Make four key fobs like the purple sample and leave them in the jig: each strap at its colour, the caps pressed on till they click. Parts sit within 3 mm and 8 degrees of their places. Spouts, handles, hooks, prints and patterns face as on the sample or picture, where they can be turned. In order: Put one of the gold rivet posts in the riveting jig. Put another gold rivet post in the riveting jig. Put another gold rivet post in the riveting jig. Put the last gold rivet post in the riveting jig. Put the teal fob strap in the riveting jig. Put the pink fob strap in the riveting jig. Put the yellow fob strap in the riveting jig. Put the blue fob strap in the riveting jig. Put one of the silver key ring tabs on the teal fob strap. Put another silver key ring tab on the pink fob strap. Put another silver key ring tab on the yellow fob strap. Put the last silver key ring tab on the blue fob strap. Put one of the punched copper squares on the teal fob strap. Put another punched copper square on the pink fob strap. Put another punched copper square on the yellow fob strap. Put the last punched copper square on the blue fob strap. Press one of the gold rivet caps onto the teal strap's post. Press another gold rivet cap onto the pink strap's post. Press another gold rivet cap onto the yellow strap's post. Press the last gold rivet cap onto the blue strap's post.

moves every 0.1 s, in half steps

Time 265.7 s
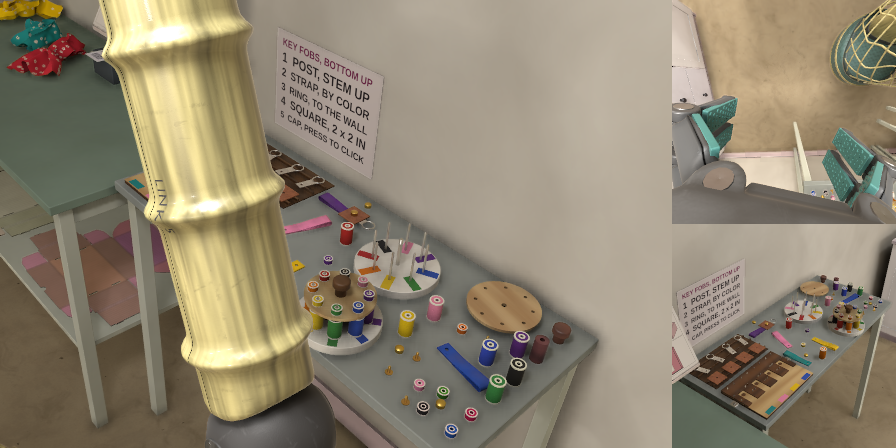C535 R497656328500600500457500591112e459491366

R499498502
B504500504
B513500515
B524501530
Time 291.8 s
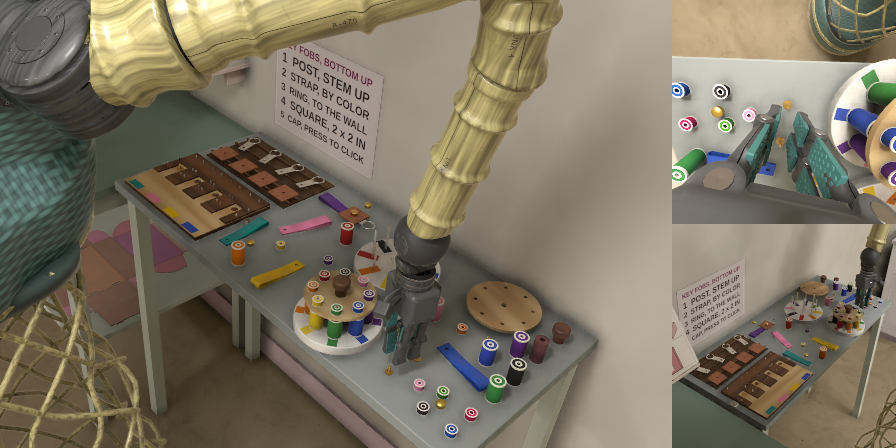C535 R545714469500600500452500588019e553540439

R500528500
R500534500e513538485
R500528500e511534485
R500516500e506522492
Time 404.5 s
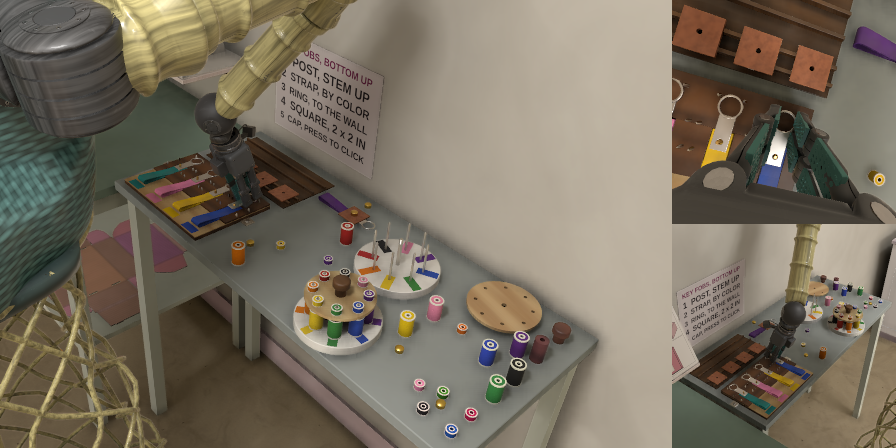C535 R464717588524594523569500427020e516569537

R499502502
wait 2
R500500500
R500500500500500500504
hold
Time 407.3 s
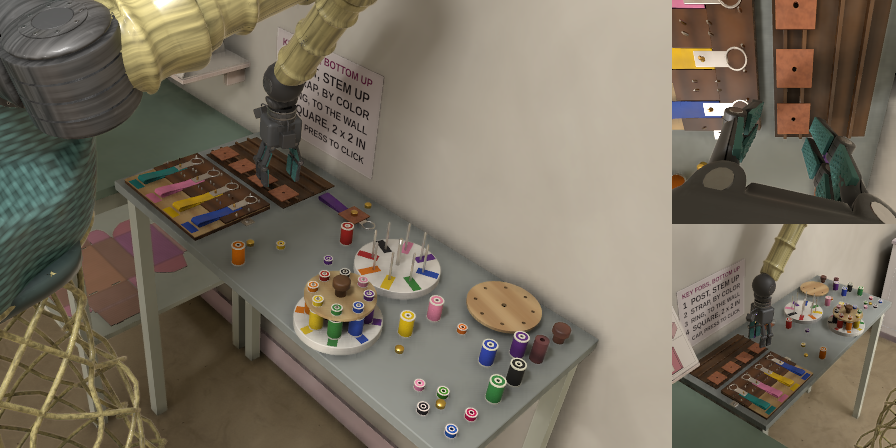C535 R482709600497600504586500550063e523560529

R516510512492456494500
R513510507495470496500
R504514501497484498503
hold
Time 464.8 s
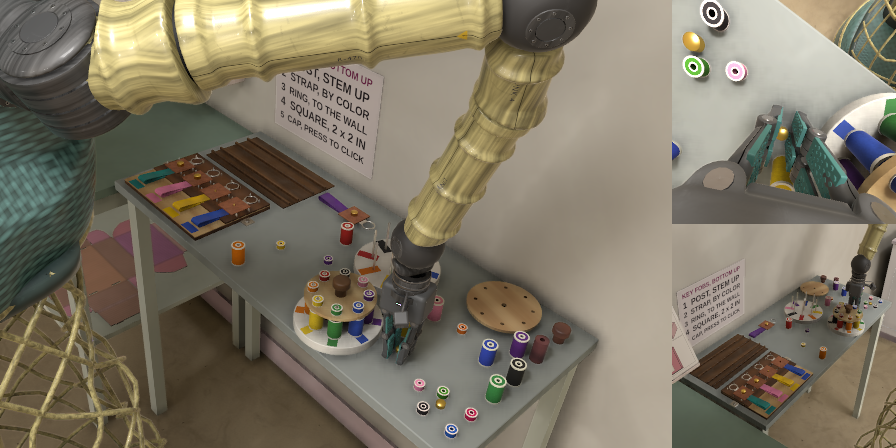C535 R545722478500600500415500552015e557553435

R497490500
R497476500
R499456502e488458496
R495436504500502500500e481440496
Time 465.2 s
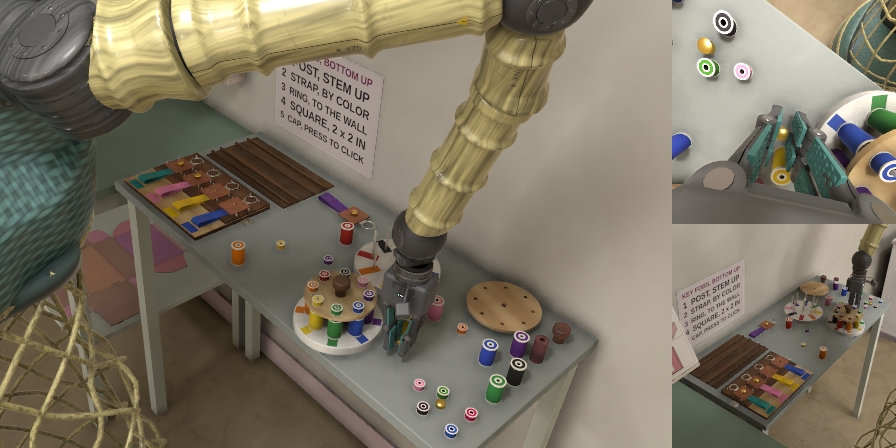C535 R545716478500600500415500552015e556548434

R489414512500504500500e472418502
R481400523500504500500e465406511
R467398543497506500500e463410520
R451408561497506500500e466424530
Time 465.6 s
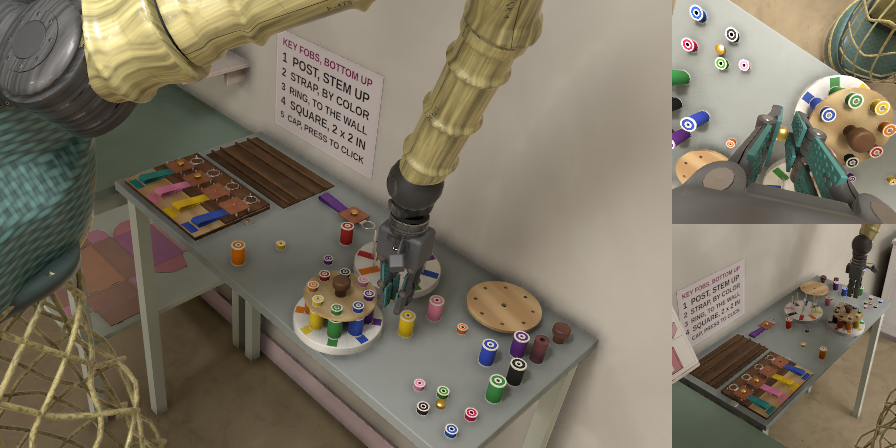C535 R540695485500600500417500555015e549530435

R438434579499506502500
R429460591500506500500
R422482597500506500500
R420494600
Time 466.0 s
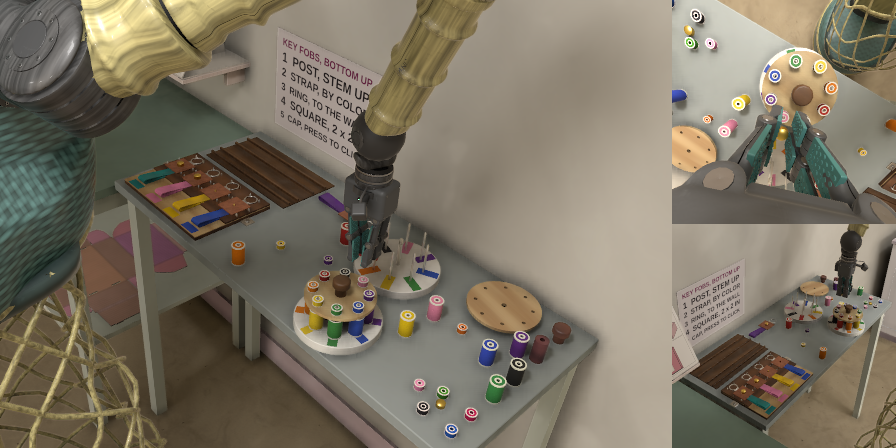C535 R525687504501600499419501559015e545523449

R418500599502504501500e495518595
R418500599502504501500e492518596
R420500600502504501500e484516600
R422500601502506501500
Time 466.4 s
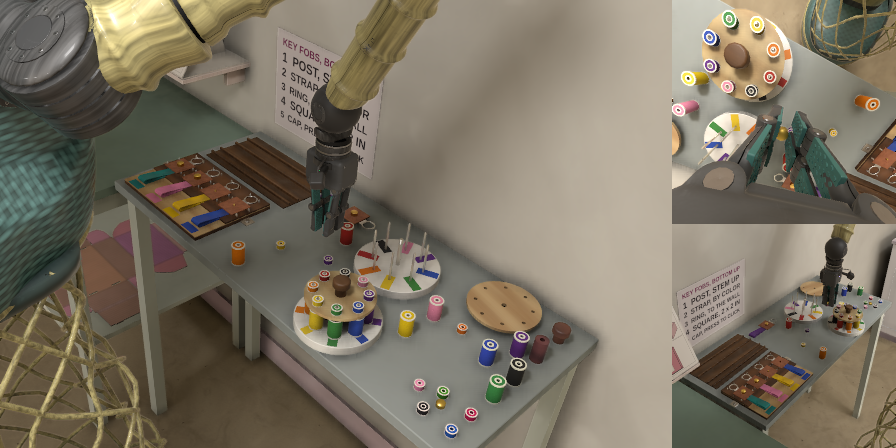C535 R508687525501600499421501561015e543526472

R420502600502506501500
R419500602502504501500
R420500600502504501500
R420500600502504501500
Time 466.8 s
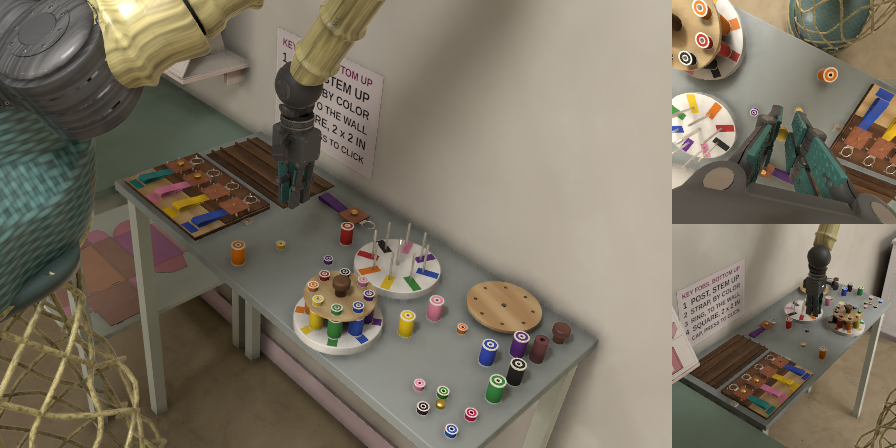C535 R491687546500600499423501564015e535529494

R420500600502504501500
R422500601502506501500
R421500598
R421500598502504501500
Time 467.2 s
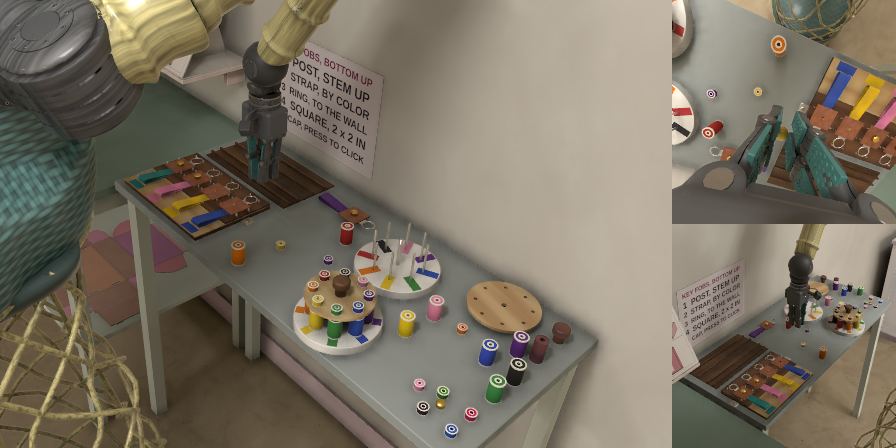C535 R474687567500600499425500566015e525533513

R421502598501504498500
R421506598500506500500
R423522595502506501500e442540576
R430542590502506501500
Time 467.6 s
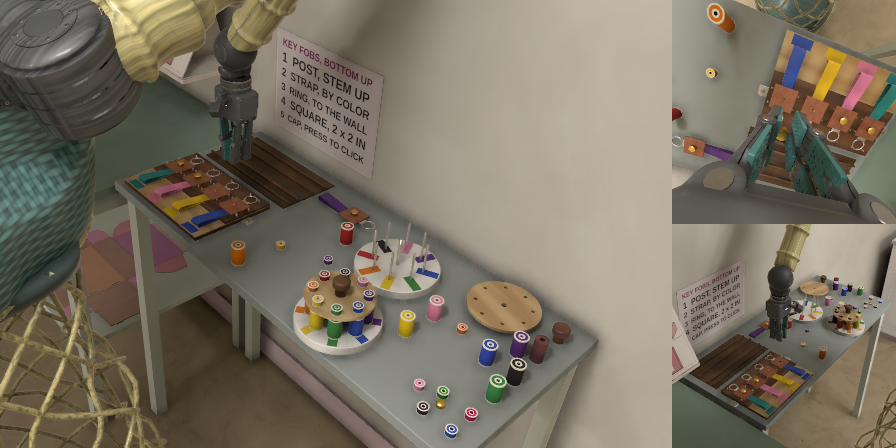C535 R457691588500600499428501569015e513540530

R441566574503506500500
R458582554
R475584531503504500500
R491572513e476552532
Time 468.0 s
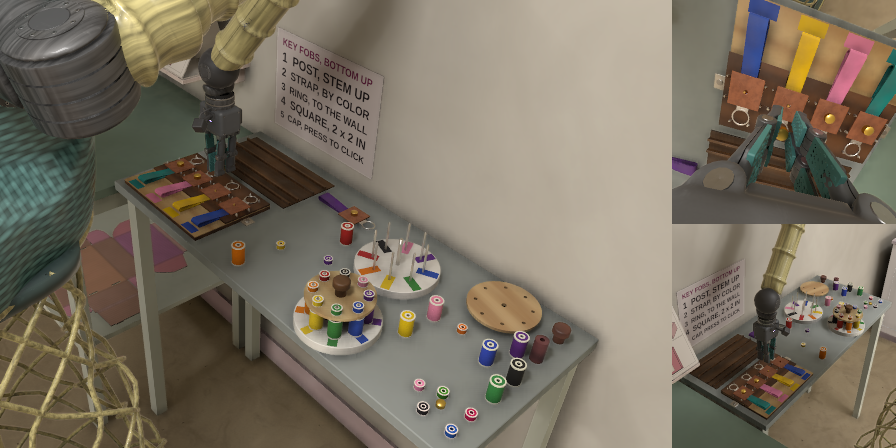C535 R449707598500600499431501572015e504555543

R500550503
R500530500
R501514498
hold
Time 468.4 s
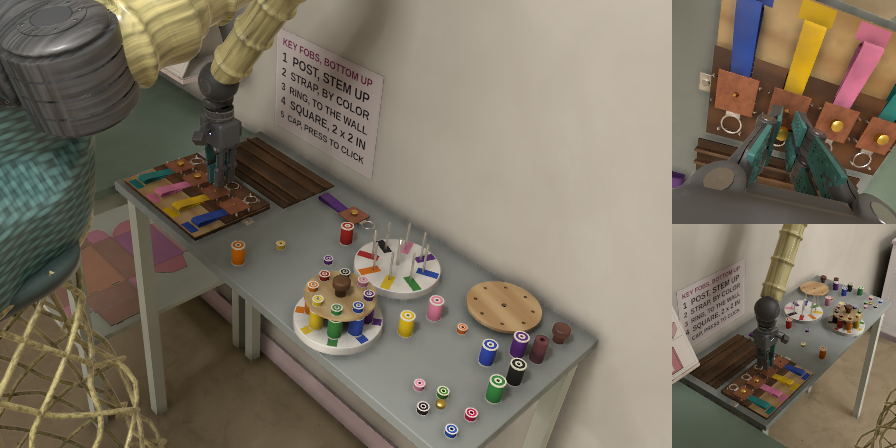C535 R449713598500600500431500572015e502561546

R502500501500502500500
R500500500
hold
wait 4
R498500499
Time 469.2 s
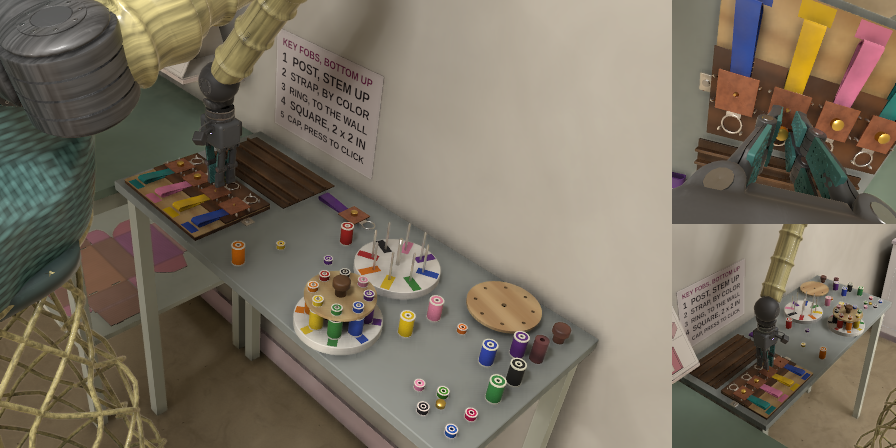C535 R449713598500600500431500573015e502561546

R497500498
R495502496
R495502494
R491504491
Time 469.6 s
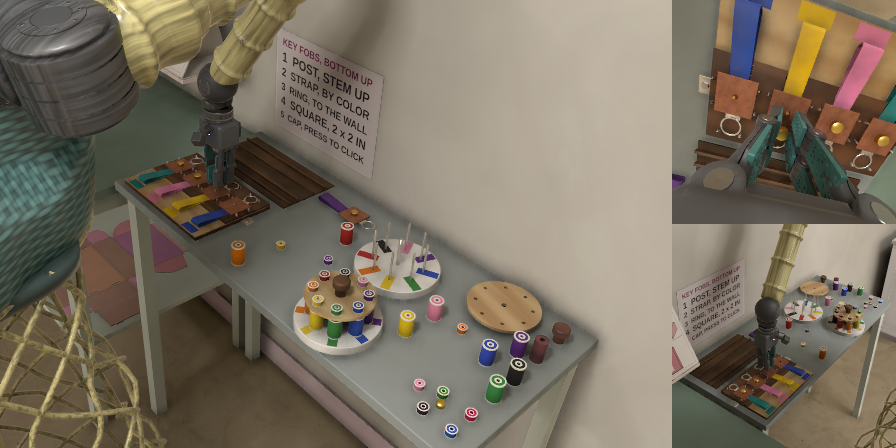C535 R448713598500600500431500573015e502561547

R490504493
R490504493
R493502493
R493502493
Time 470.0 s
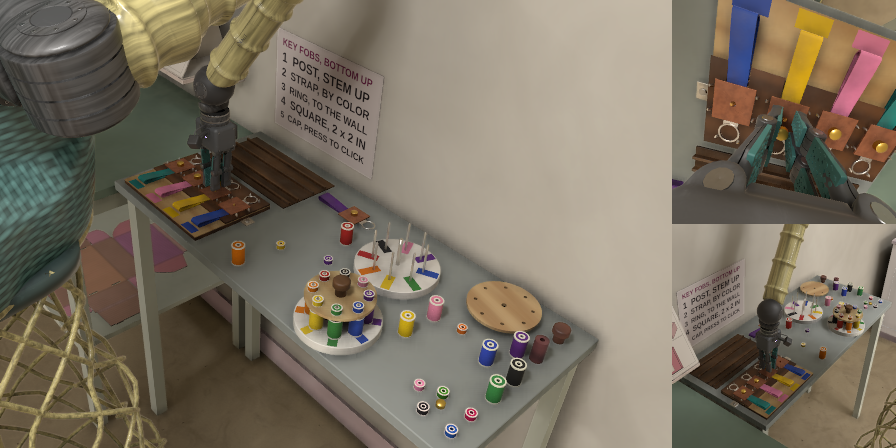C535 R446714596500600500431500573015e501561547

R491502491
R490504493
R492504494
R494504495
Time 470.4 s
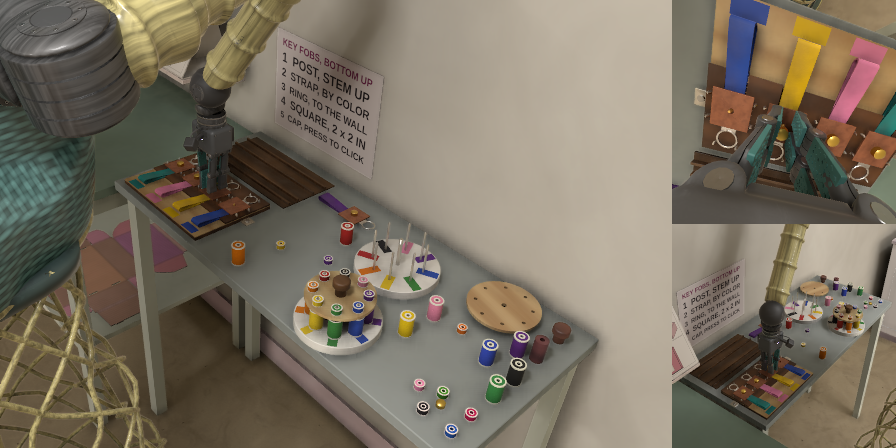C535 R445715594500600500431500573015e499561548

R496506495
R498508496
R498508499
R499506502
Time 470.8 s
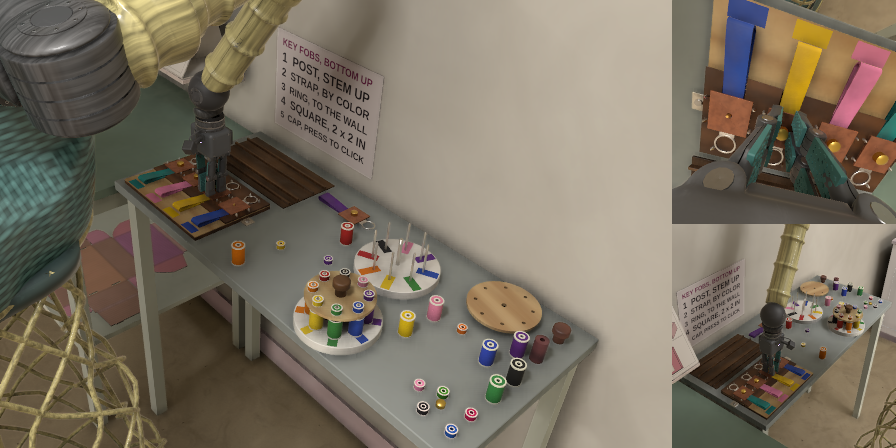C535 R444717594500600500431500573015e499562549

hold
hold
hold
R500506500
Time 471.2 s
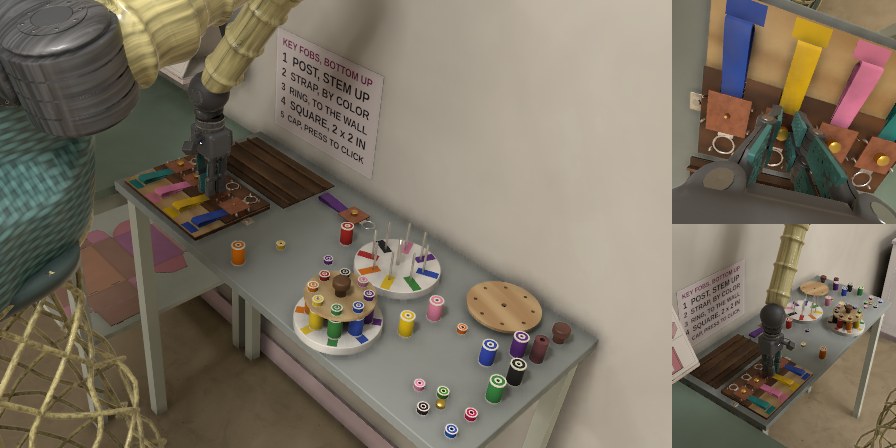C535 R444717594500600500431500573015e499562549

R500512500
R500518500
R500524500
R501530498
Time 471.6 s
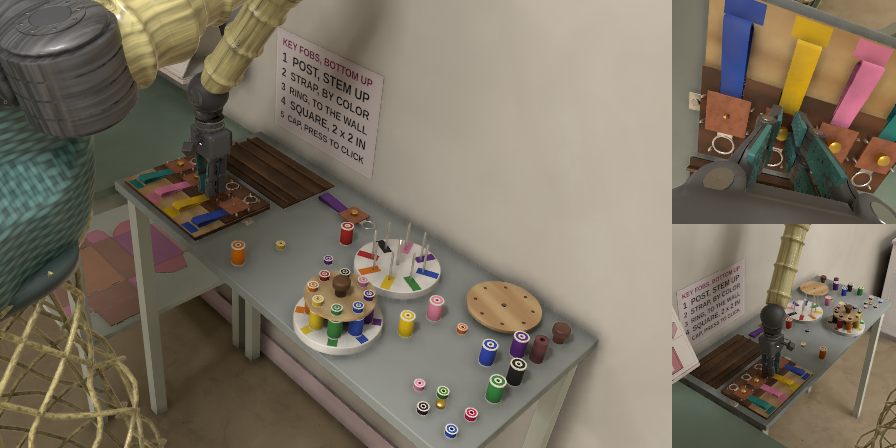C535 R444717594501600500432500573015e498563549

R501534498
hold
R500534497
hold
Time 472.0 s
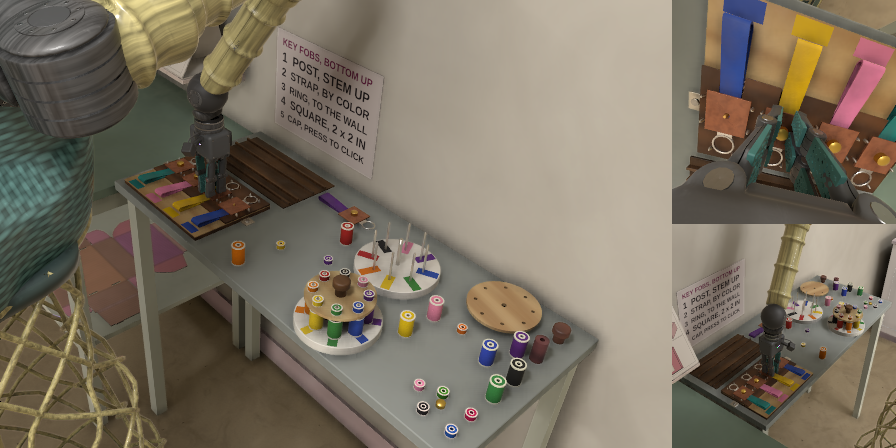C535 R444717594501600501431500573015e498562549

hold
R501540498
R501544498
R501544498
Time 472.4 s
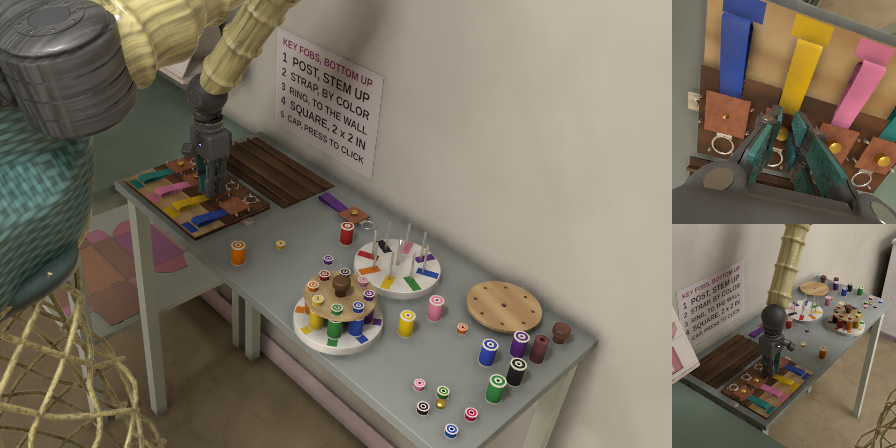C535 R444718594501600501431500573015e498563549

Re493534510
hold
hold
R501538498
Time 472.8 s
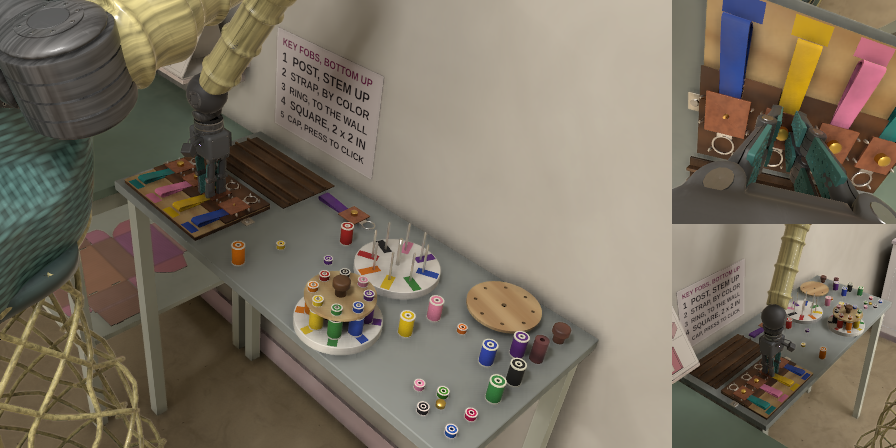C535 R444718594501600501432500573015e497562550

R501532498
R501522498
R501510498
R501504498
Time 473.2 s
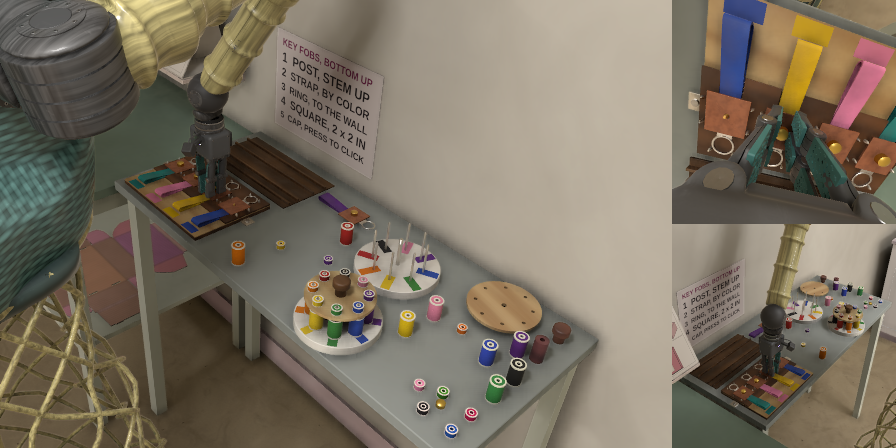C535 R444717594500600500431500573015e498562549

R500500500499500502510
R500500500500500500509
R500500500
hold
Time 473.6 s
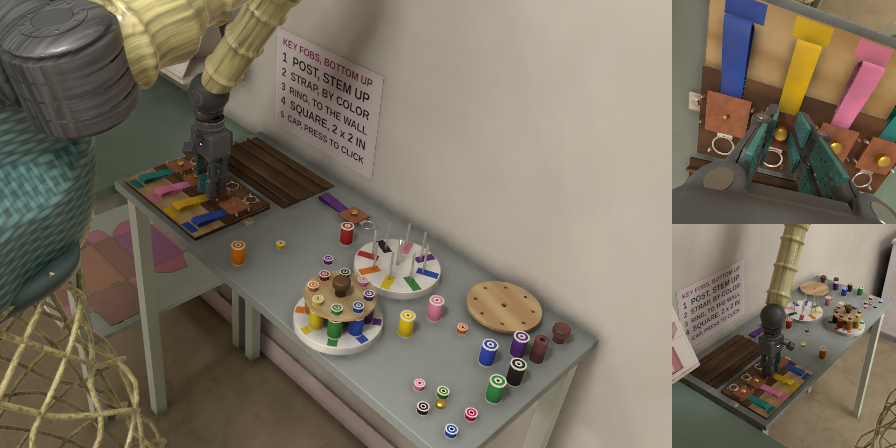C535 R444717594500600500431500573024e498562549

hold
R500496500
R498492499
R498490499
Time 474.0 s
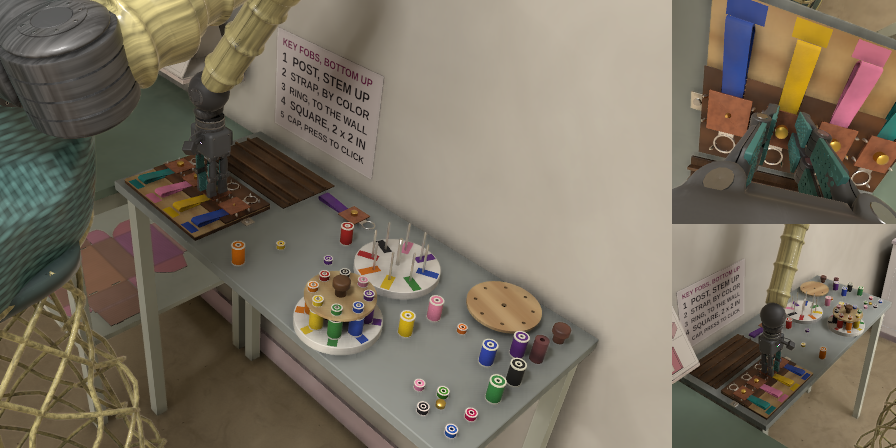C535 R444716594500600500431500573024e498561549

R500490500
hold
hold
hold
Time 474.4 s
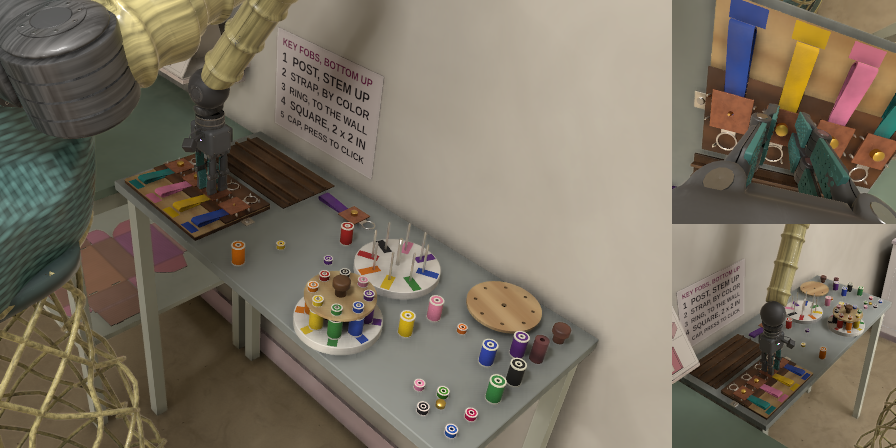C535 R444715594500600500431500573025e499560548

hold
R498490499
R498476499
R504454495499498502500
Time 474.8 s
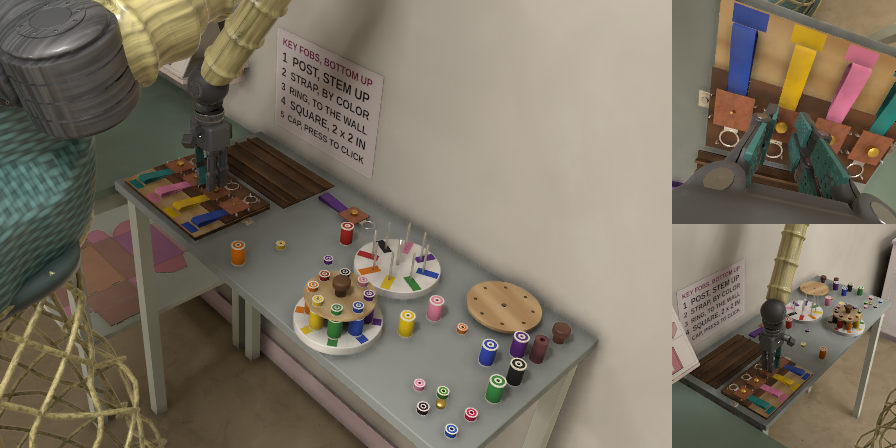C535 R444712594500600500431500573024e499558548

R509436487495498504500
R525420469494496505500
R542418446493494507500e564442433
R560428425491494509500e578446416
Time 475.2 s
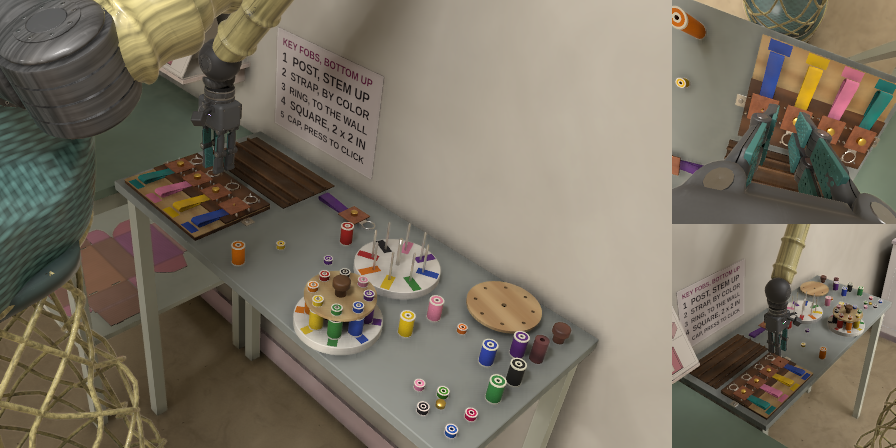C535 R451695585496600496429500570024e509548537

R570446410491496509497e585460406
R576464402491496509500e586472402
R578476399493496507500
R580484397493496507500
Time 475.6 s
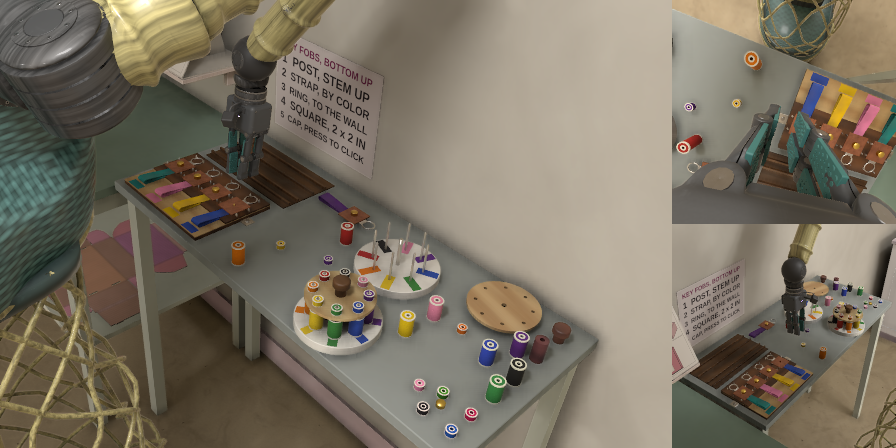C535 R465688567491599492427499568021e526540517

R580492397491496506500
R582496397491496506500e564496395
R582500397491496506500
R580502397492496504500
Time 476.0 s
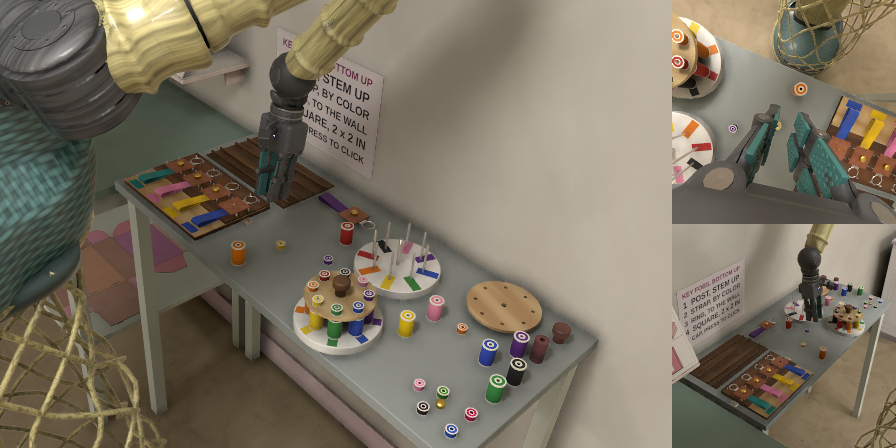C535 R484686543487598486425499566021e541539493

R580500397492496504500
R581500396492496504500e543502383
R581502396491496506500e536504383
R580502397492496504500e529506382
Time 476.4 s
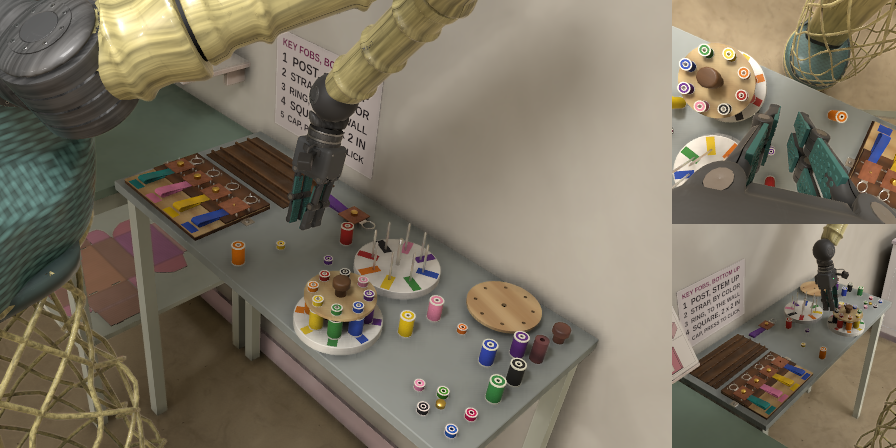C535 R501686521483597481423499564021e550540467

R580502397492496504500e523508376
R581500396492494504500e517508374
R582500397492494504500e511508377
R581500398492496504500e503508384
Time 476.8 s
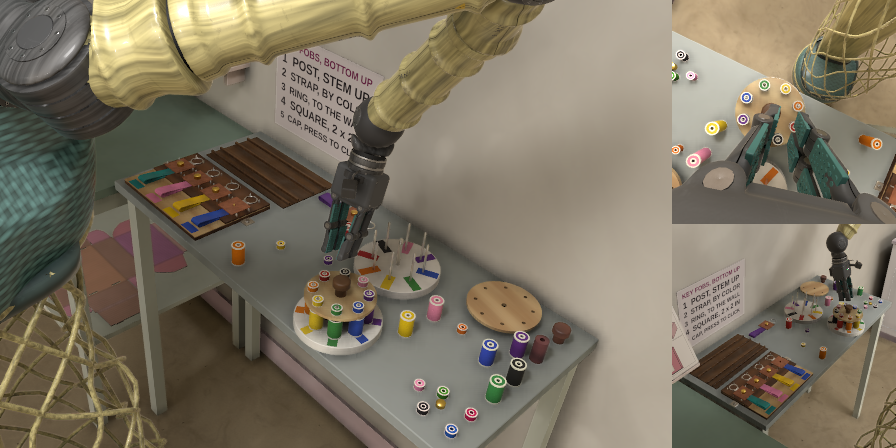C535 R519686499480595476421499561022e554542439

R581502398492496504500e497510392
R581504398490496503500e494514396
R580506397490496503500e491516404
R580512397489494505500
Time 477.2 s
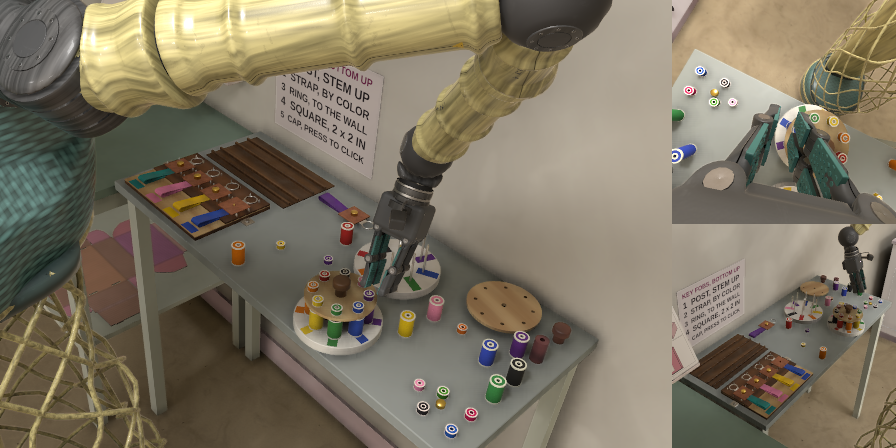C535 R536687478477593471419499559022e553545415

R581518398489494505500
R579530402489494505500
R575542404489494505500
R569558412489494505500
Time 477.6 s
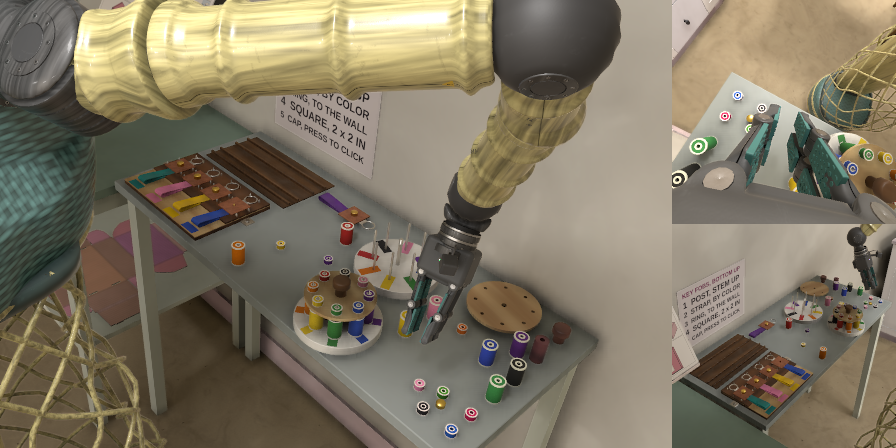C535 R552694457474590464417499556021e551551401

R560570425490494503500
R540574448492496501500e518540530
R521568471492496501500e519534541
R508550489e516528536
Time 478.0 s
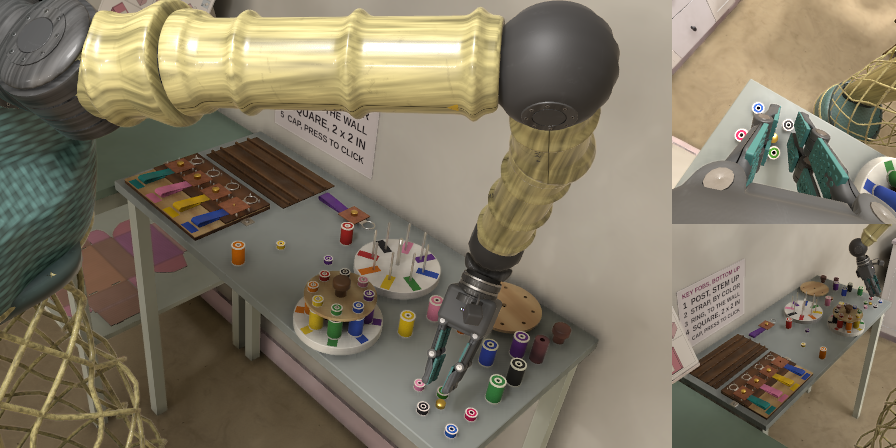C535 R560710448472587458416499554021e554560405

R502530497
R498512499
hold
hold
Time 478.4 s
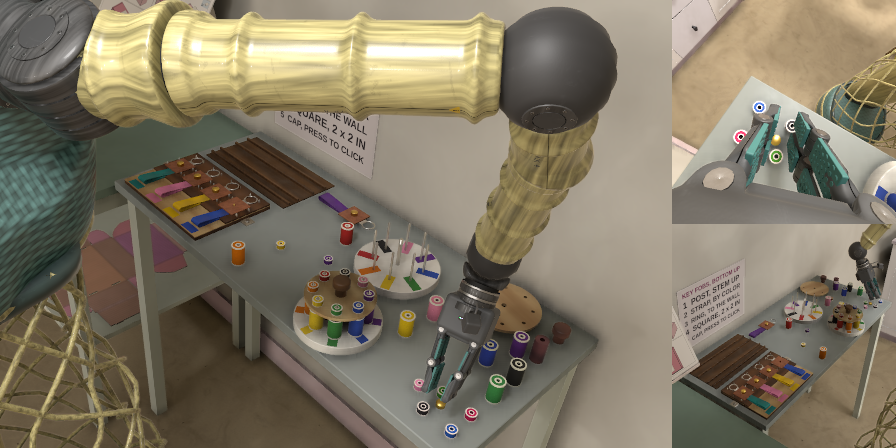C535 R560712447473587458415500553021e555563407

R499500502
hold
hold
hold
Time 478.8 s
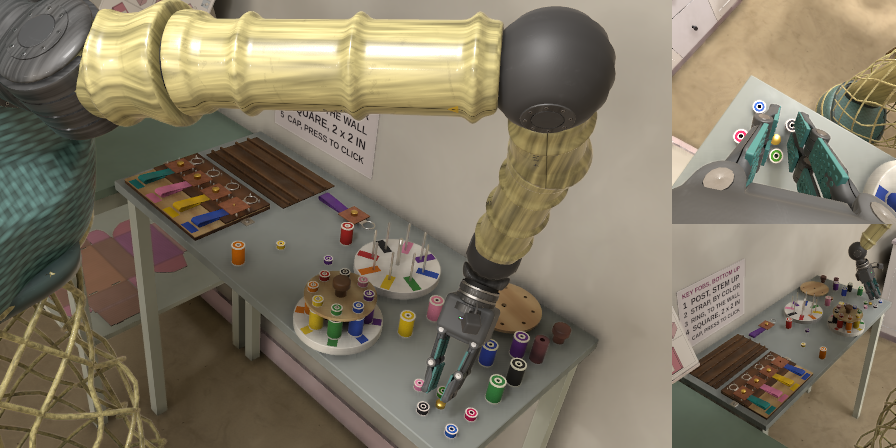C535 R560713447473587458415500553021e555563407

hold
hold
hold
hold
